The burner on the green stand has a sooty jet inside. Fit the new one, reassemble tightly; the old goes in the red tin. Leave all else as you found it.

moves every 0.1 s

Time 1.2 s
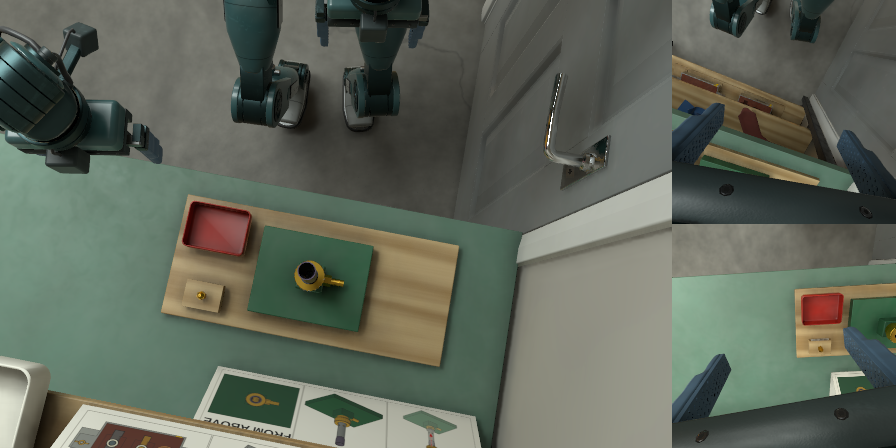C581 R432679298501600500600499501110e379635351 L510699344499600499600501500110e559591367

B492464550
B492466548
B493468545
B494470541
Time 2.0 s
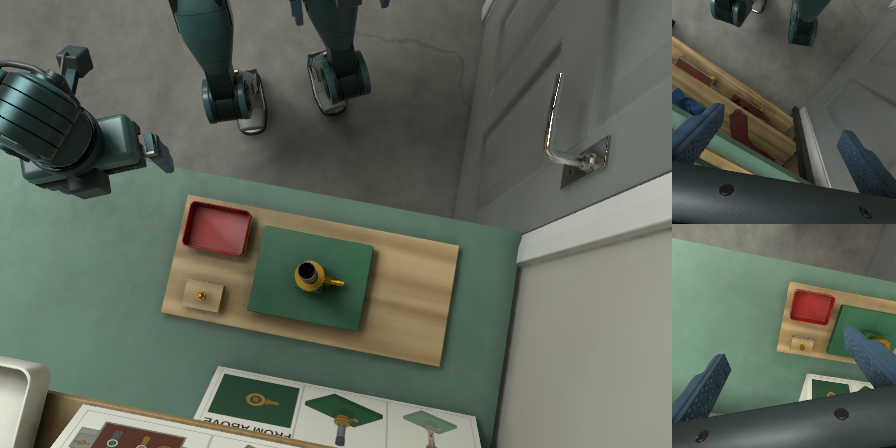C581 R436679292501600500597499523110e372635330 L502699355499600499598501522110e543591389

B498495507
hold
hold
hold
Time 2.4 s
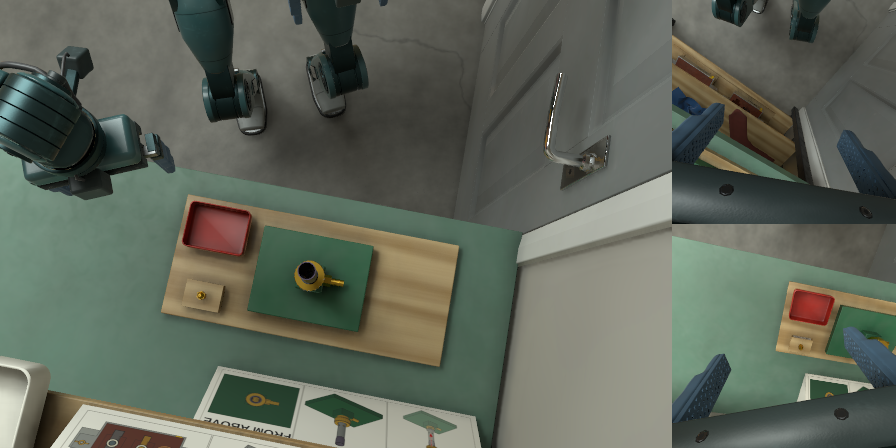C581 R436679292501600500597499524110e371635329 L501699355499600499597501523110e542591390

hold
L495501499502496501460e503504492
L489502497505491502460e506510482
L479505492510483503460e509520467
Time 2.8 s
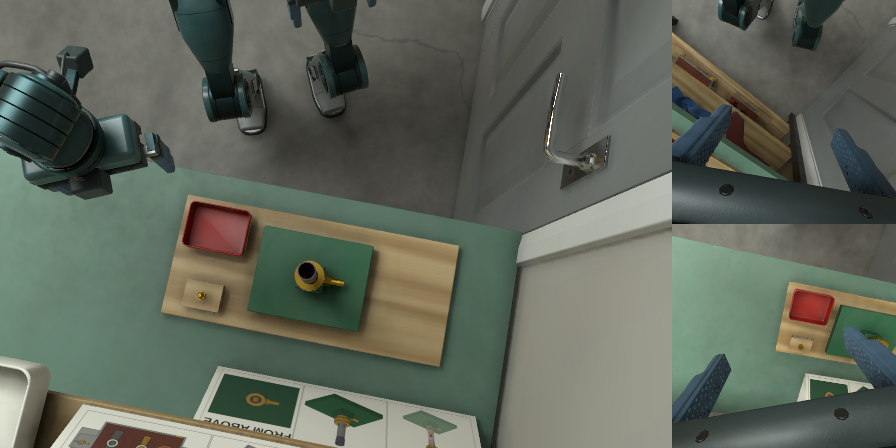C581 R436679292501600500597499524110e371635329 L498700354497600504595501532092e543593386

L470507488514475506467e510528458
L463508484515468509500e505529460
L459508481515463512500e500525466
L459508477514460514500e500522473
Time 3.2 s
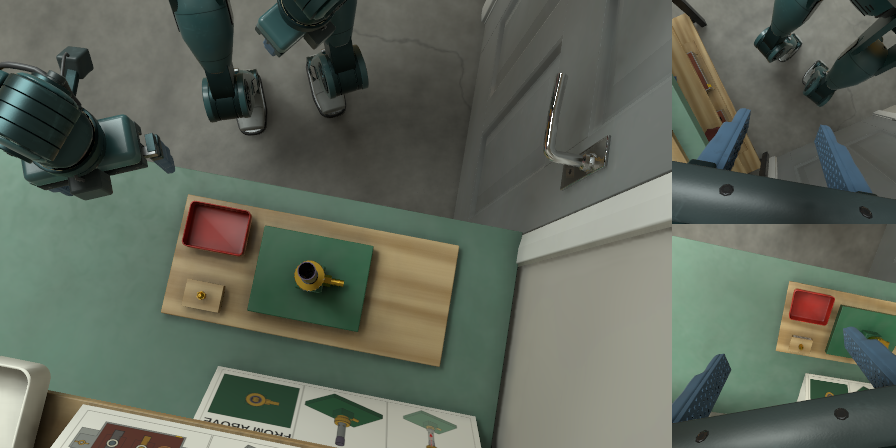C581 R436679292501600500597499524110e371635329 L484703348480596520573501568064e545604370

L462507473511458515500
L466507469508457515500
L472507466504457515500
L478507462501456514500
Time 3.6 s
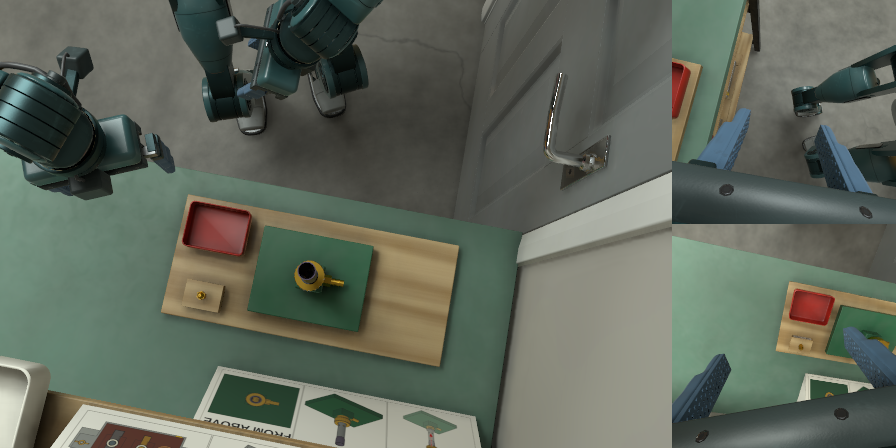C581 R436679292501600500597499524110e371635329 L468707333447584506511500599064e546612362

L485508460499456513500
L492508457497457512500
L501509455495458511500
L510511453494459510500e492510490
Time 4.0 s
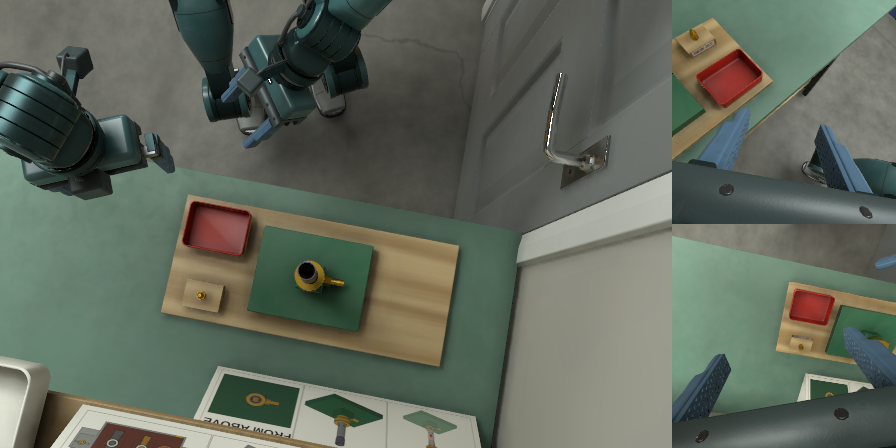C581 R436679292501600500597499524110e371635329 L466710315441573466450500587064e543614359

L517512452492460510500e496518486
L526515451489463509500
L531516451487466509500e512542480
L535518452484470509500e532563482
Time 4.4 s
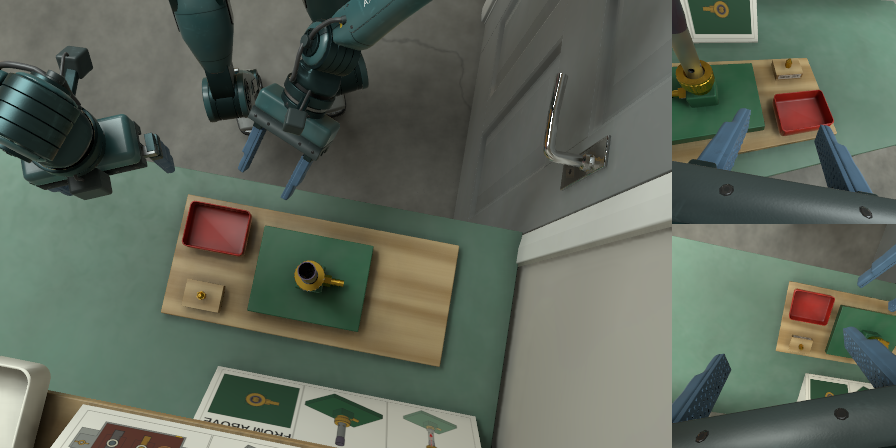C581 R436679292501600500597499524110e371635329 L476717294459558429413499550064e544626352

L538520454481474508500e542583488
L538521460480479507500e539589498
Re500502499 L534518467481484505500e527576505
L524512478485490503500e517553508
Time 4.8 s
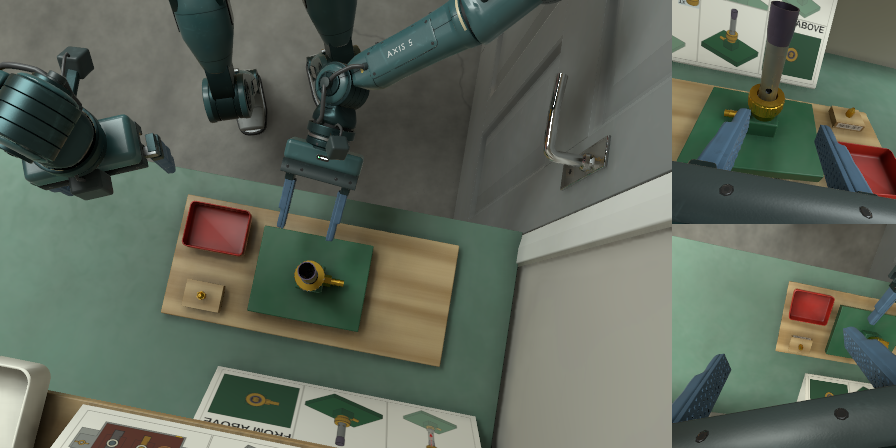C581 R436679292501600500597499524110e371636329 L491726278477533408403500524064e559660350

L515507487490494502500e508537507
L507503494e505520505
L502500498498499500500e502506502
hold
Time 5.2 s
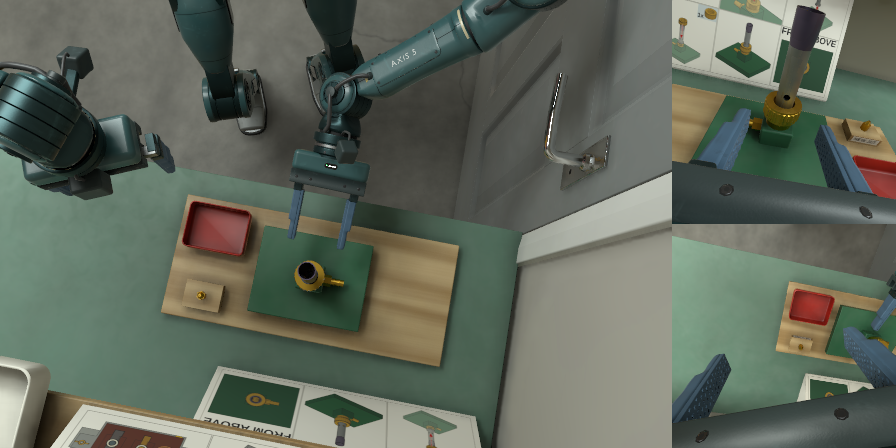C581 R436679292501600500597499524110e371636329 L494727276480527406402500520064e562670352

L500500500
hold
L500501498
L499502496
L498503492
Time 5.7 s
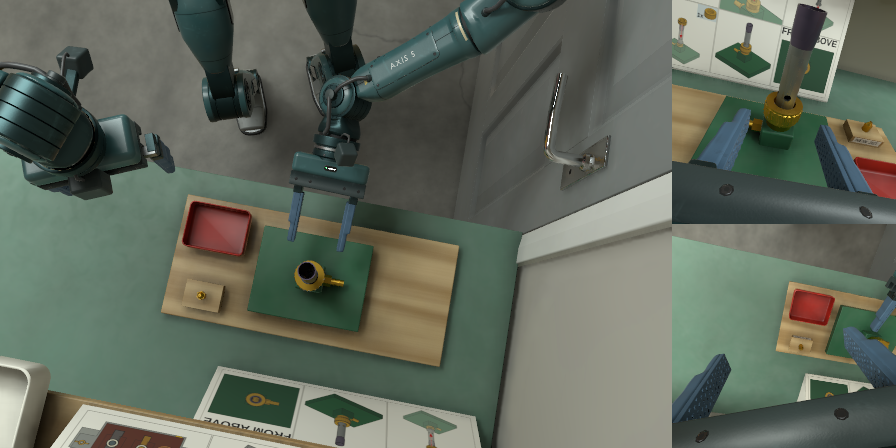C581 R436679292501600500597499524110e371636329 L493728275481527406402500520064e561670352

L497505488499501500500
L496507484
L496507481
L495506481
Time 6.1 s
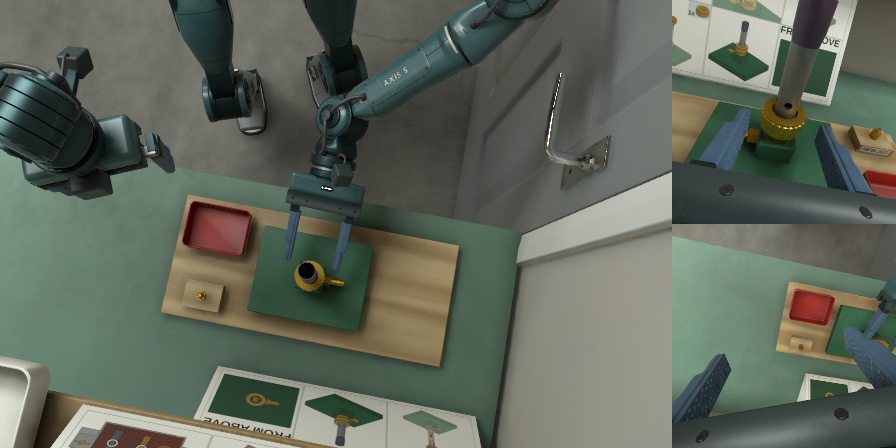C581 R436679292501600500597499524110e371636329 L492731268480526406402500521064e557673350

L496506483
L497504487
L499502492
L499501497
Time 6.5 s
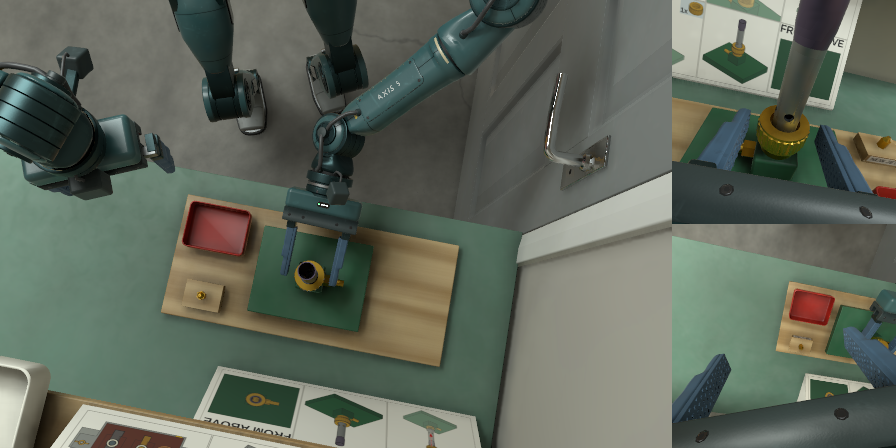C581 R436679292501600500597499524110e371636329 L491732263480526406402500521064e554675349

hold
hold
L500500500500499500469
hold
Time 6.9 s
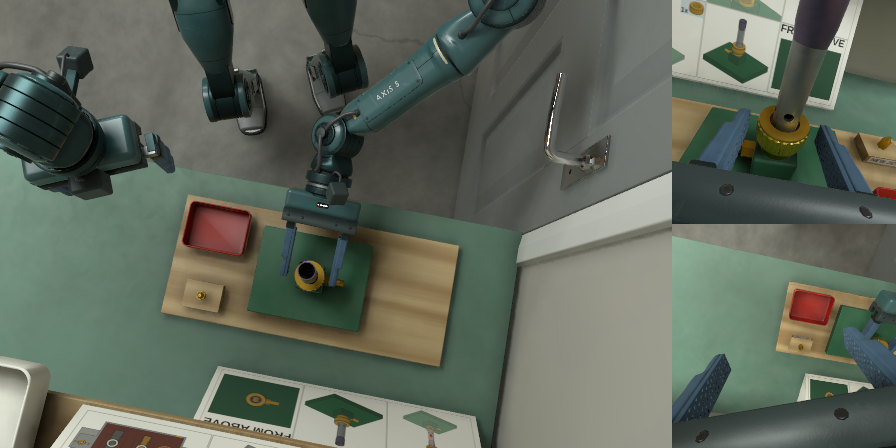C581 R436679292501600500597499524110e371636329 L490732263480526406402500520064e553675348

hold
hold
hold
hold
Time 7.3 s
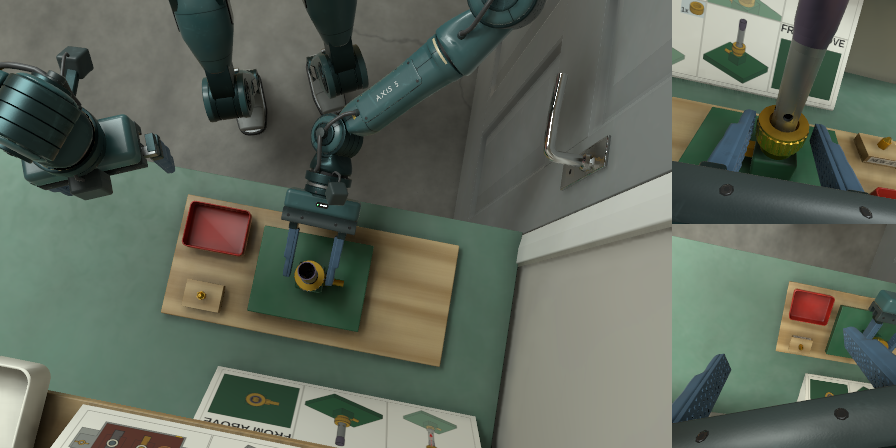C581 R436679292501600500597499524110e371636329 L491732263481526405402500520050e553675348

hold
L499500500500501500500
hold
L499500500500497500500
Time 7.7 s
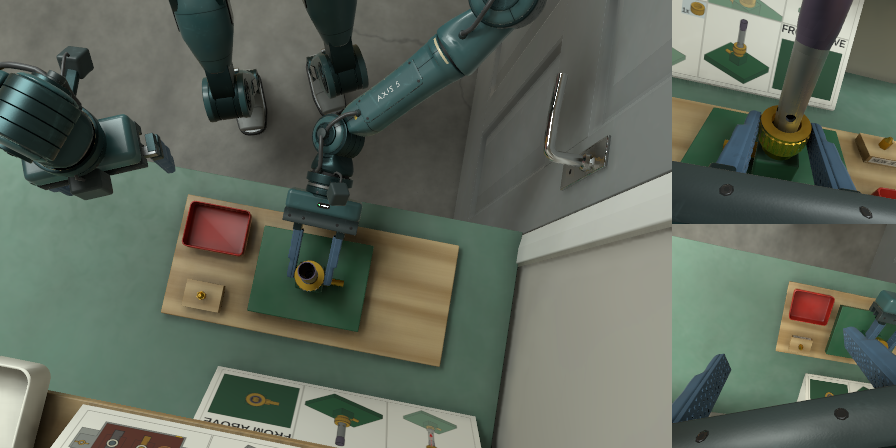C581 R436679292501600500597499524110e371636329 L491732263481526405402500520045e553675348

L499500500500493500500
L500500500500490500500
L500500500500487500500
L500500500500485500500e479505493
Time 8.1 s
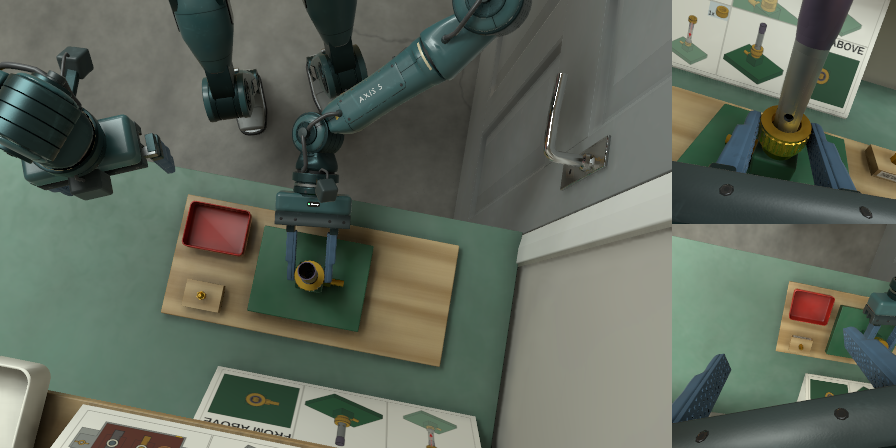C581 R436679292501600500597499524110e371636329 L491732263497526404400500503045e549676347

L500500500500485500500
L500500500500488500500
L500500500500491500500
L500500500
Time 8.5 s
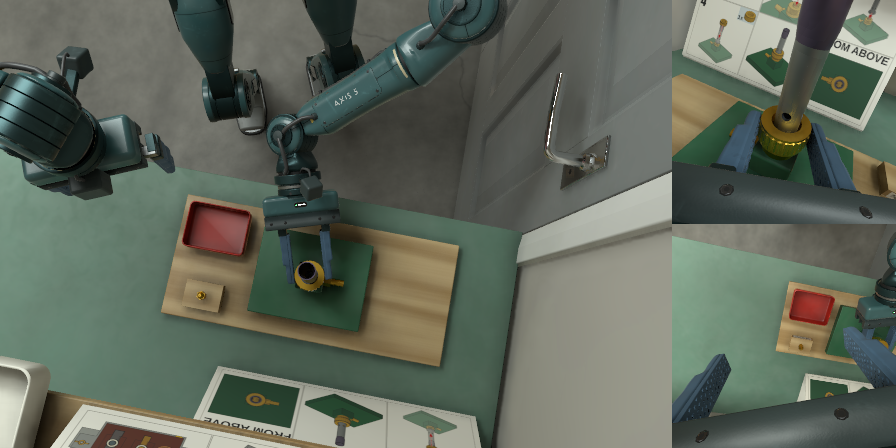C581 R436679292501600500597499524110e371636329 L492732263513526404401500486045e542679345

hold
hold
L500500500500500500510
L500500500500500500505
hold
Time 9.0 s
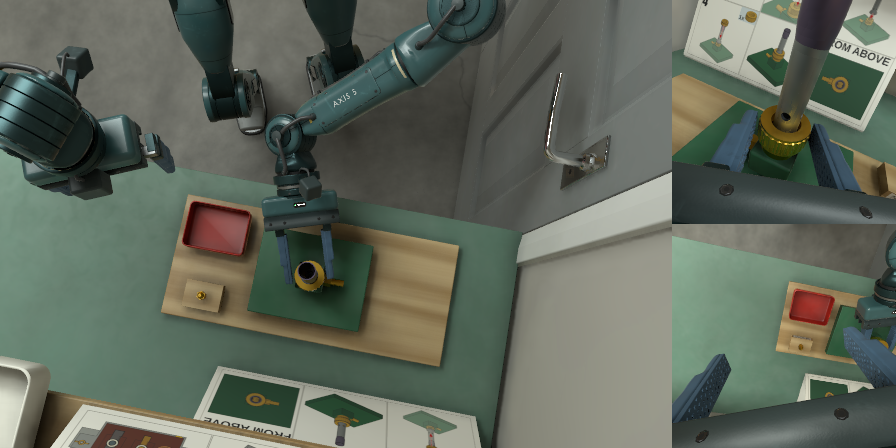C581 R436679292501600500597499524110e371636329 L491732263513526404401500486054e541679345

hold
L502501502
L506504505
L508504500
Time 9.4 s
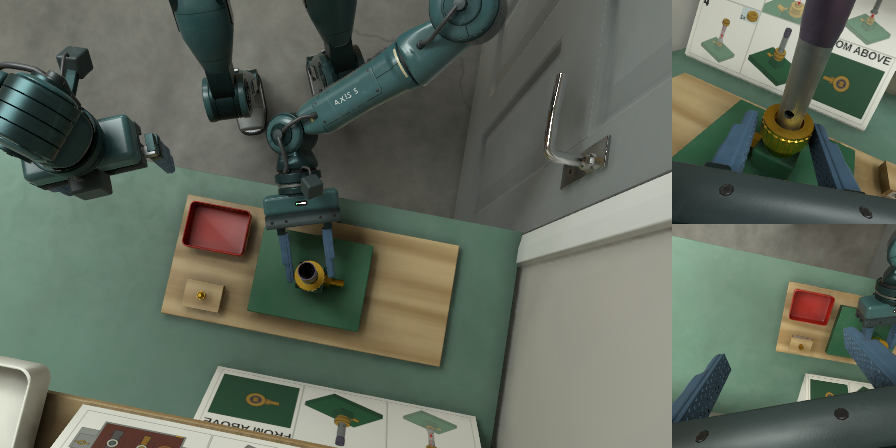C581 R436679292501600500597499524110e371636329 L492733264513526404401500487051e542679345

L508503486
L509502475
L509501470
L505500475
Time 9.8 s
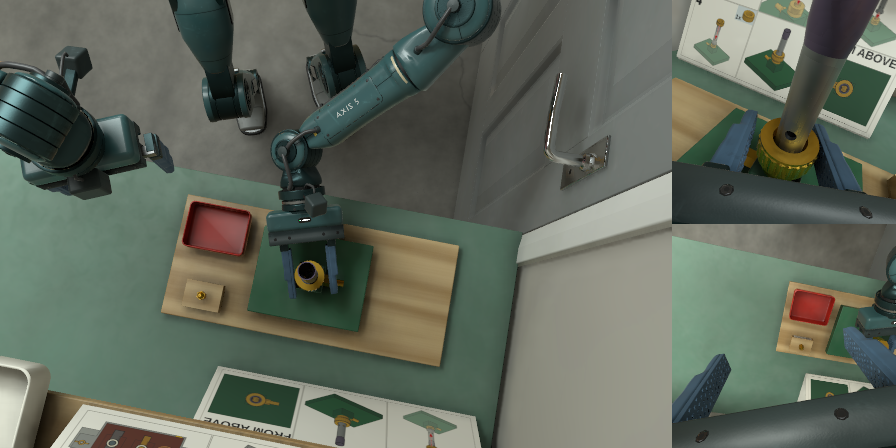C581 R436679292501600500597499524110e371636329 L493733256512526404401500487051e539680345

L496500486
L491500501
L491499517
L493500526e509495501
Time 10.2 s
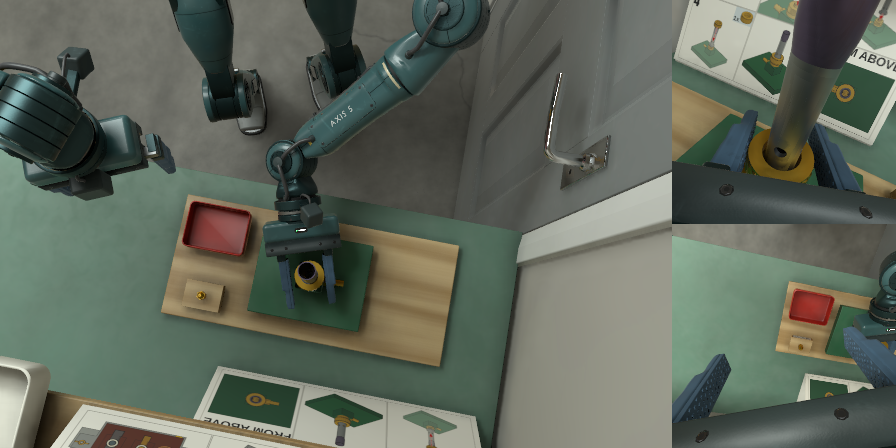C581 R436679292501600500597499524110e371636329 L492733254514526404401500486051e538681345

L493500529
L498500524
L506500514
L510499498
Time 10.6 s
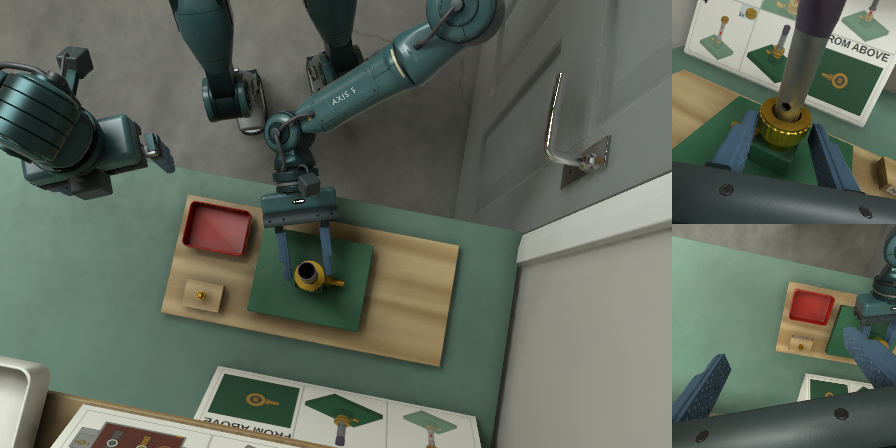C581 R436679292501600500597499524110e371636329 L492733265513526404401500486050e542679345

L509500483
L509500473
L509500470
L505500476
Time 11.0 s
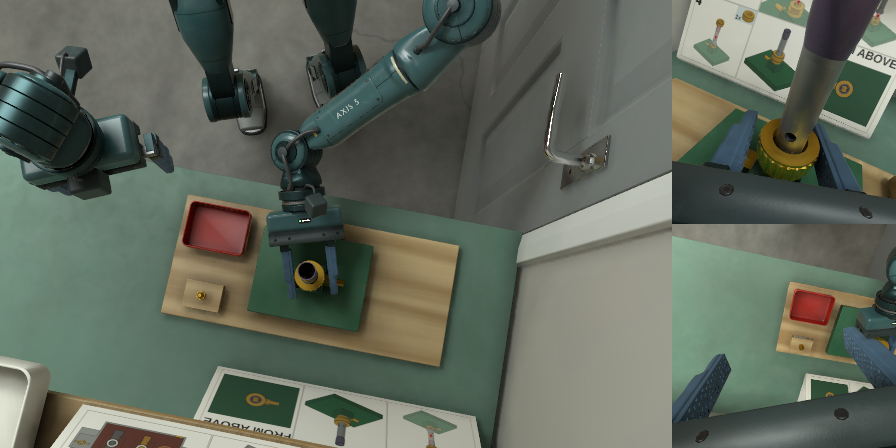C581 R436679292501600500597499524110e371636329 L493733257512526404401500488051e539680345

L496499486
L491499501
L490500517
L493500526e508498501
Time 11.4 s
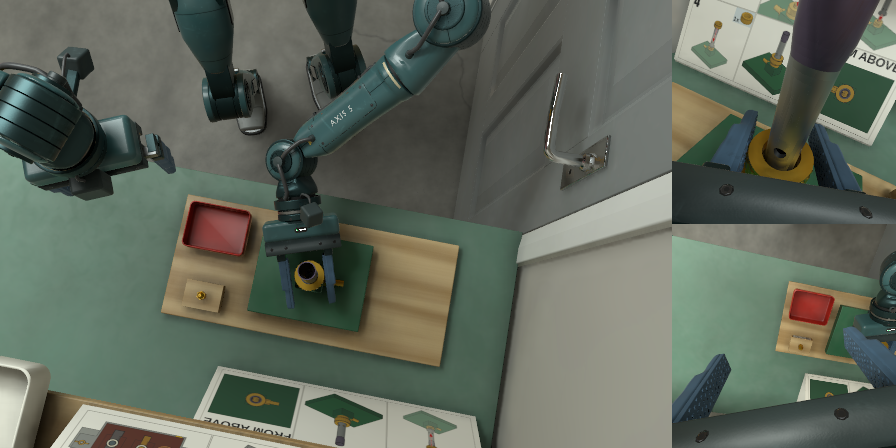C581 R436679292501600500597499524110e371636329 L492733255514526404401500486051e538680345

L493500529e508496501
L497500524
L505500514
L511500499
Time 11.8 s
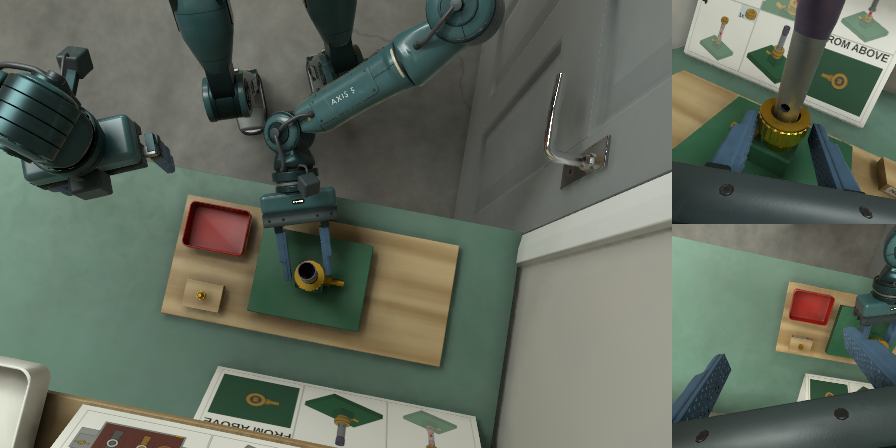C581 R436679292501600500597499524110e371636329 L491733265513526404401500486050e542679345

L510500483
L509500473
L509500470
L504500476
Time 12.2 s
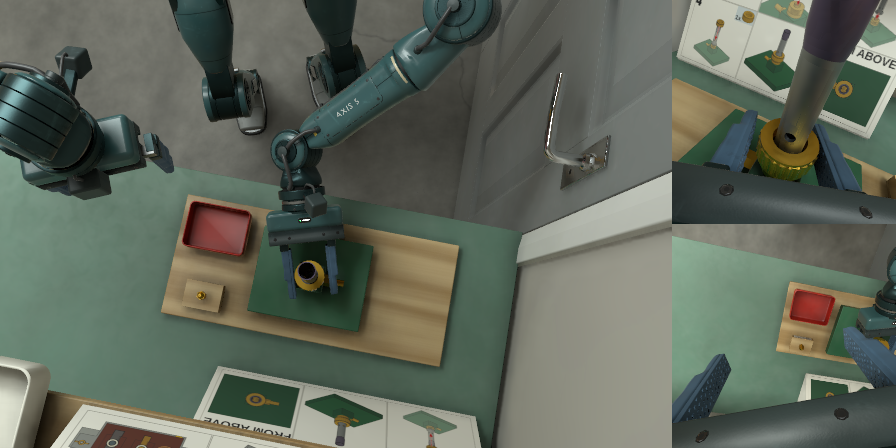C581 R436679292501600500597499524110e371636329 L493733256512526404401500488051e540679345

L496499486
L491499501
L491500516
L493500526e507497500
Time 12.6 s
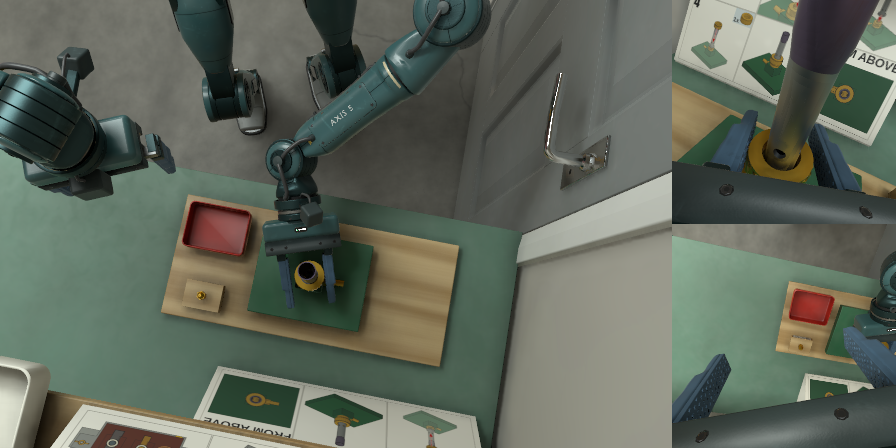C581 R436679292501600500597499524110e371636329 L492733255514526404401500486051e538680345

L493500529
L497500524
L505500514
L511500499
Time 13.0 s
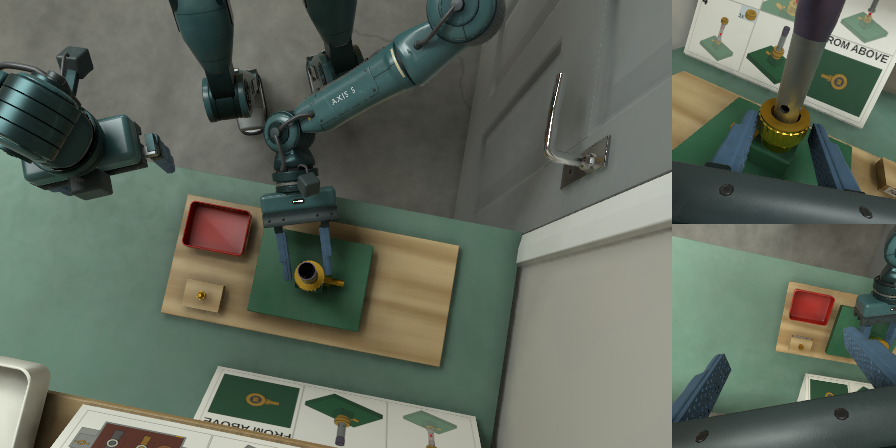C581 R436679292501600500597499524110e371636329 L491733264513526404401500486050e542679345

L510500483
L509500473
L509500470
L509500476
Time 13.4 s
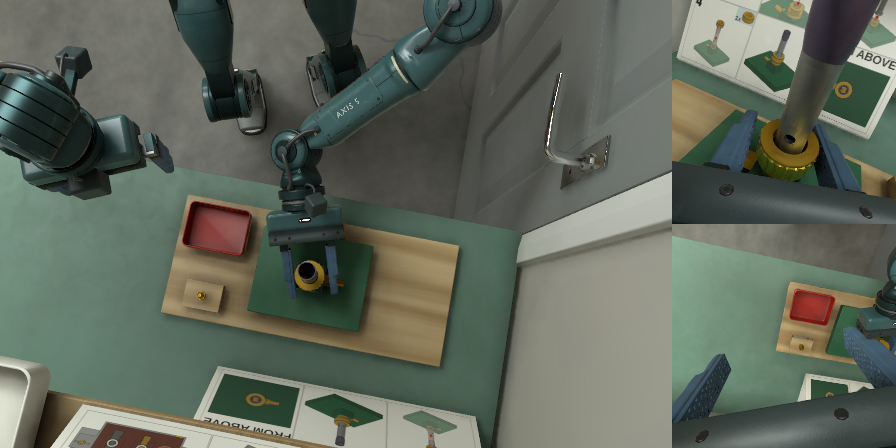C581 R436679292501600500597499524110e371636329 L493733256512526404401500488051e540679345

hold
L506500496
hold
hold
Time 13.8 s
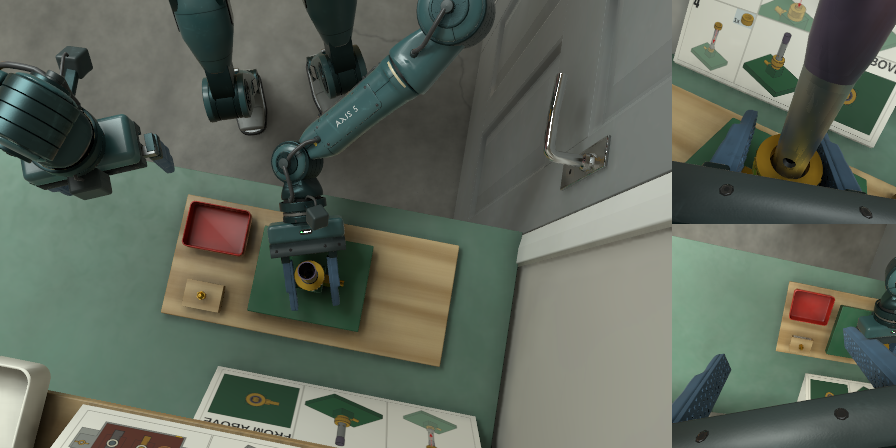C581 R436679292501600500597499524110e371636329 L494733253513526404401500487051e538680345

L499500497
L492500498
L490500510
L492500523e505496500
